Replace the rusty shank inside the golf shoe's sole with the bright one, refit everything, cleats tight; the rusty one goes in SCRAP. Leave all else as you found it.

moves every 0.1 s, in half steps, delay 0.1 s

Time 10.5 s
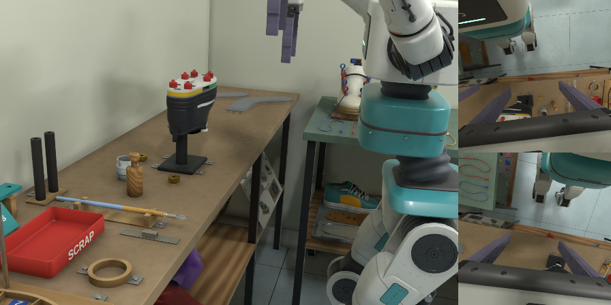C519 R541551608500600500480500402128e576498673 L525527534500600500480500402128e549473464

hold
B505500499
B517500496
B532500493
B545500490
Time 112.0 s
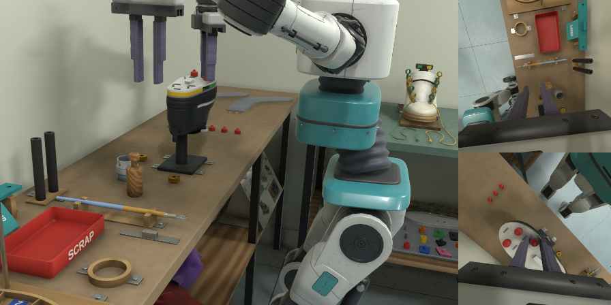C519 R486565594501600500533500406029e518513660 L461550500500600500404500526030e508508446

R500500500500618500500
R500500498500620500500e508476500
R500500500500620500500
R500500500500620500500
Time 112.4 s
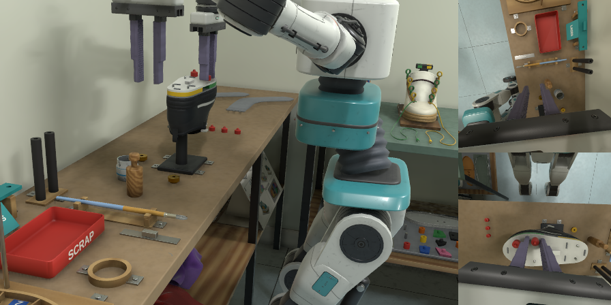C519 R485565595500600500452500412029e520507660 L461550500500600500404500526030e508508446

R500500500500620500500
R500500500500618502500
R500500500500618502500e510474500
R500498500498620500500
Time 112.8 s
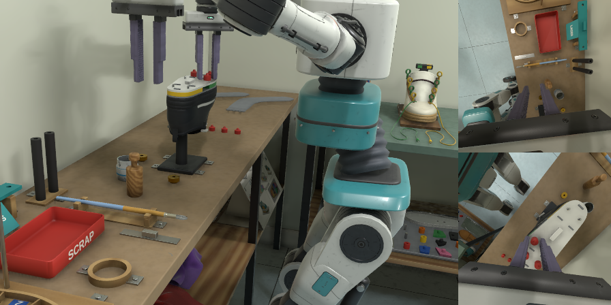C519 R485565595500600501402500482029e521503660 L461550500500600500404500526030e508508446

R500498500498620500500
R500500500500620500500
R500500500500618500500
R500500500500618500500
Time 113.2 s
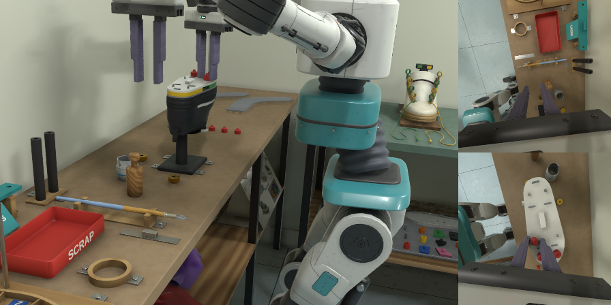C519 R485565595500600500425500566029e523497659 L461550500500600500404500526030e508508446

R500500500500620500500
R500500500500620500500
R500500500500618500500
R500500500502618500500
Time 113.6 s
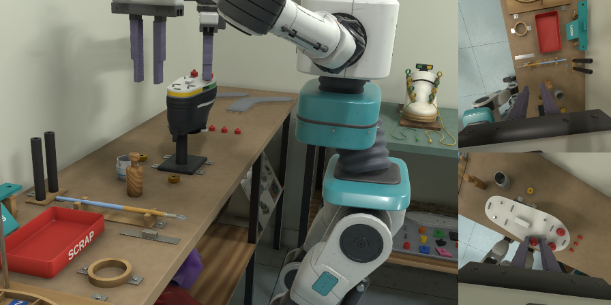C519 R485565594500600500505500600029e525492658 L461550500500600500404500526030e508508446

R500500500500620500500
R500500500500620502500
R500500500500620500500e518464480
R500500500500600500471
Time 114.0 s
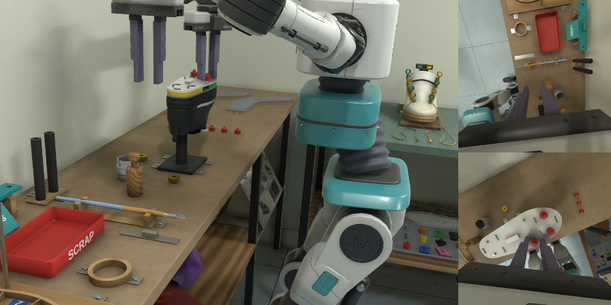C519 R485565595500600500581500558029e528486656 L461550500500600500404500526030e508508446

R498498500500554500500
R500500500500516500500
hold
hold
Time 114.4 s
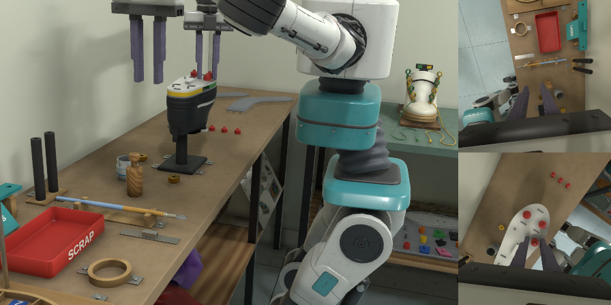C519 R485565594500600500599500515029e530482653 L461550500500600500404500526030e508508446

L500500500
R498500500500480500500
R500500500500436500500
R500498500500398500500
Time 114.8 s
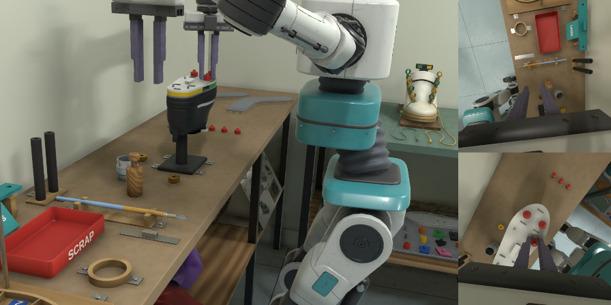C519 R485565594500600500598500521020e530483653 L461550500500600500404500526030e508508446

R500498500500382500500
R500498500500380500500
R500498500500382500500
R502498502500382500500e490524510
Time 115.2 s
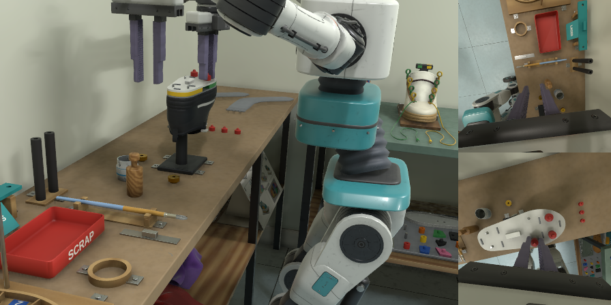C519 R485565594500600500551500586020e526490657 L461550499500600500404500526030e508508446

R502498502500380498500
R502498502500380498500
R503496503500380500500
R503496503500380500500
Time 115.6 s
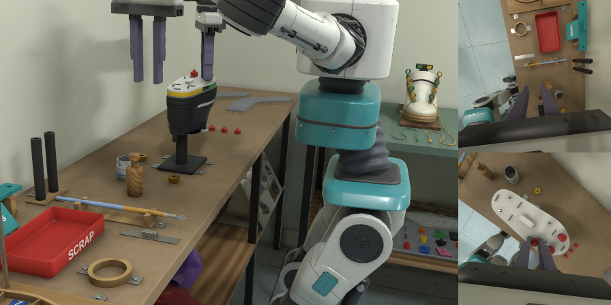C519 R485565594500600500464500593020e524496659 L461550499500600500404500526030e508508446

R501496504500382498500e493520504
R501496504502382498500
R501496504502380500500
R499496506500380500500
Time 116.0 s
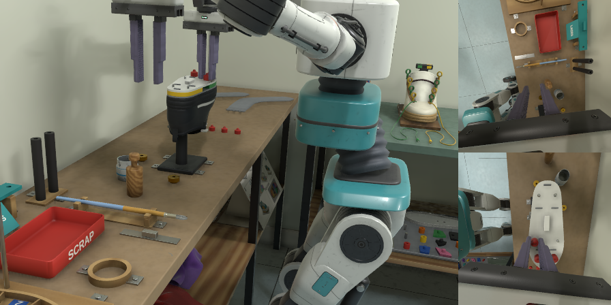C519 R485565594500600500405500531020e522501660 L461550499500600500404500526030e508508446

R499496506500382500500
R499494506502382500500e496510501
R497494505502380502500
R497494505500380502500
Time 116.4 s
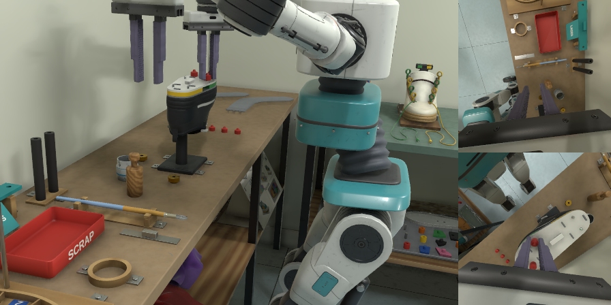C519 R486565594500600499417500444020e520506660 L461550499500600500404500526030e508508446

R497494505500382502500
R497494503500382502500
R497498503502382500500
R496500501502400500500
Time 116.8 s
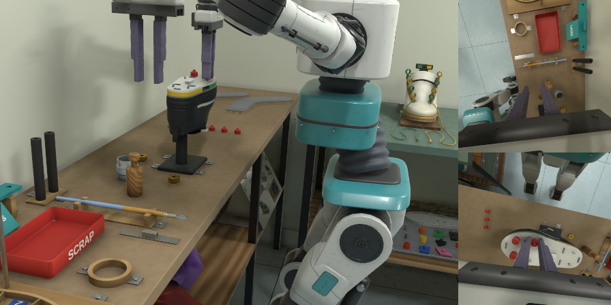C519 R486564594500600499492499400020e519511661 L461550500500600500404500526030e508508446

R498500500500444500500e500500500
R500502500
hold
hold
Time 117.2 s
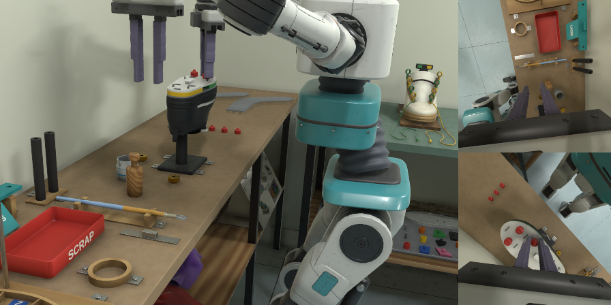C519 R485564595500600500538500407020e518512660 L461550500500600500404500526030e508508446

R502490500
R501478504500506500500
R500466527500530502500e522462517
R499464558500560500500e539454538
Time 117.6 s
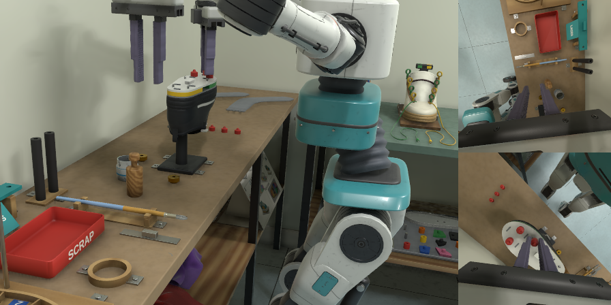C519 R485561595500600500533500406020e518510660 L461550499500600500404500526030e508508446

R499472595500582500500
R497484624500592500500
R498500634500598500500
R497516630500602498500
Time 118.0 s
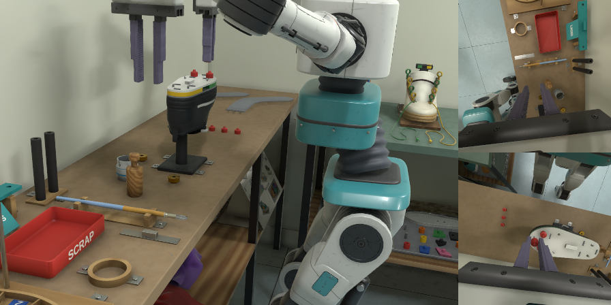C519 R485556618499600500472499404020e529505673 L461550500500600500404500526030e508508446

R497544613502606498500e558520555
R496572593502612500500e549526544
R498598572502614502500e539534536
R500614555502614500500
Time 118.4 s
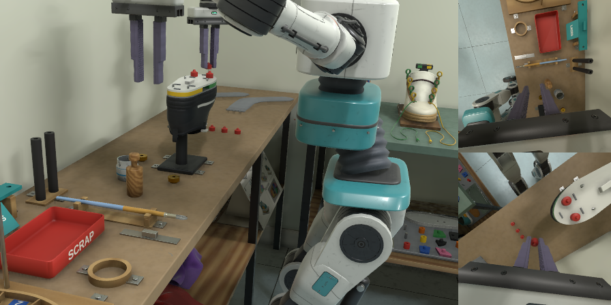C519 R484568641500600500410500456020e542509685 L461550500500600500404500526030e508508446

R501624539500612500500
R498630527500608502500
R498632517500602502500
R498626511500594502500
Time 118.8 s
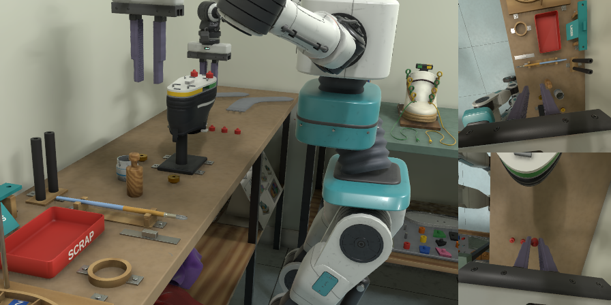C519 R484595649500600500407500536020e546520690 L461550500500600500404500526030e508508446

R499608506500578502500
R500584502500560500500
R500558500500534500500
R500538500
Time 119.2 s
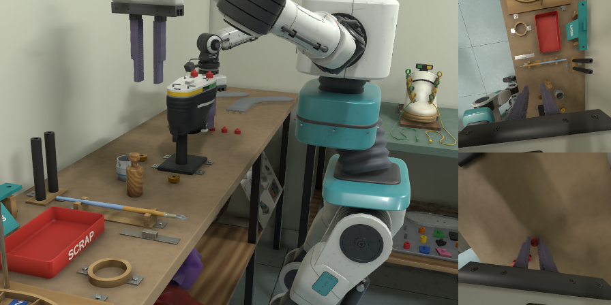C519 R484617650501600500438500578020e545530690 L461550500500600500404500526030e508508446

R500518500
hold
hold
R500502500500500500510
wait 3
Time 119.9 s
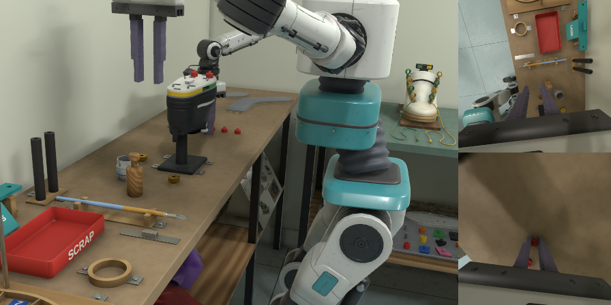C519 R484621650500600500440500580020e544532689 L461550500500600500404500526030e508508446

hold
hold
R500494500
R500476500
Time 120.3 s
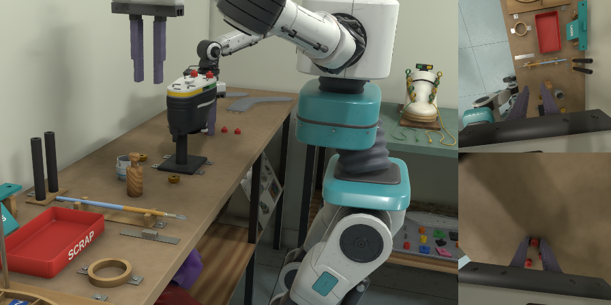C519 R484621650500600500440500580030e544532689 L461550500500600500404500526030e508508446

R500454500500504500500
R500428498500528500500
R500408498500554500500
R499386494500574500500
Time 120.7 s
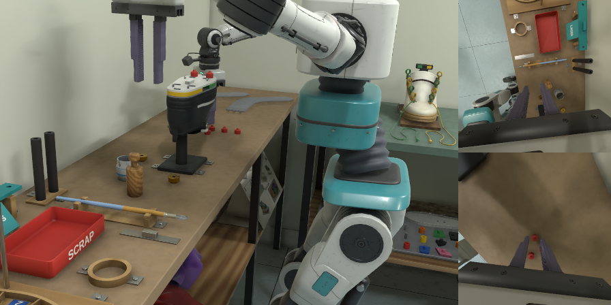C519 R484609650500600500452500588030e545528690 L461550500500600500404500526030e508508446

R498374490500586500500
R496370484500594500500e495438489
R495372479500598498500
R492374467500604498500
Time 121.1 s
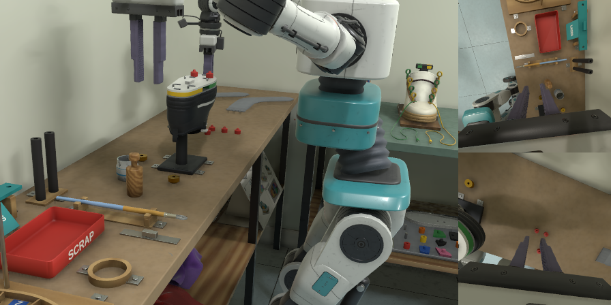C519 R483581647499600500515500599030e546517690 L461550500500600500404500526030e508508446

R489384451500608498500
R484408428500606500500
R481438408500602500500
R477472390500596500500e445452430
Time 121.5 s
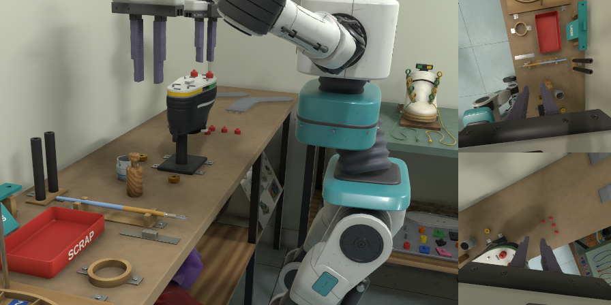C519 R481558634499600500581501559030e540505682 L461550500500600500404500526030e508508446

R474496385500588500500
R478510404500572500500
R485516434500554500500
R492512467498530500500
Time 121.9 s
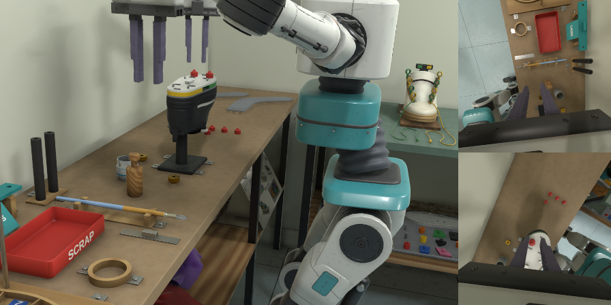C519 R476558612500600501600500503030e529497667 L461550499500600500404500526030e508508446

hold
hold
hold
R498528500
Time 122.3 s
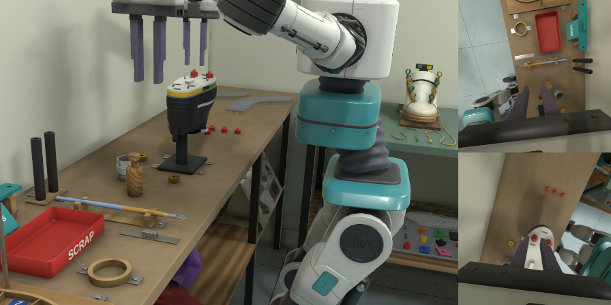C519 R476559610500600500600500494030e527496664 L461550500500600500404500526030e508508446

R498550502500500500471
R501538504
hold
R500500500
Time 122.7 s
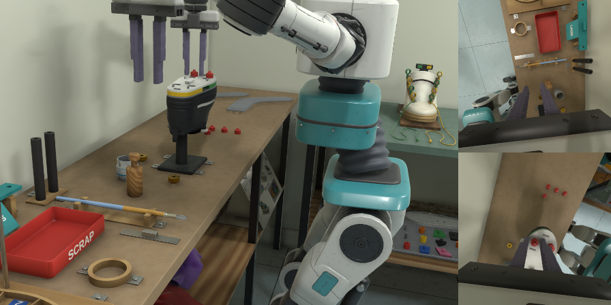C519 R475566610500600500600500494026e526499665 L461550500500600500404500526030e508508446

hold
hold
R500500498500492500500
R500500498500450500500
R500500498500406500500
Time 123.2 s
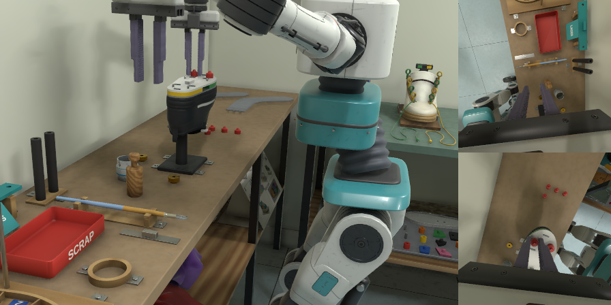C519 R476566610500600500600500497020e526499666 L461550500500600500404500526030e508508446

R500500498500384500500
R500500500500380500500
R502500500500380500500
R502500500500382498500e497514503
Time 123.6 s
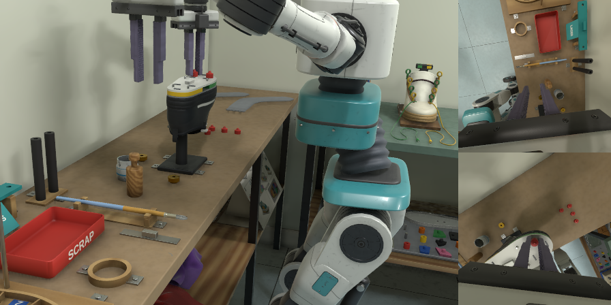C519 R475566610500600500573500569020e525504666 L461550500500600500404500526030e508508446

R502500500500382498500
R502500500500380500500
R502500502500380500500
R502500502500380498500
